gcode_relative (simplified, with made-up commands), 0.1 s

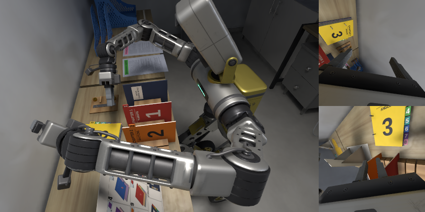R 484 -49 197, 14 65 -74, -12 -74 -67, 25. L 600 163 331, 53 -69 -49, 64 -6 77, 110. Base. Camera 382 503 728, -12 -67 -74, -97 23 -5

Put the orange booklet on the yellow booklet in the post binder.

T1 G91 G1 X-11.5 Y10.3 Z4.9 A-4.1 B0.7 C0.4 S24.6
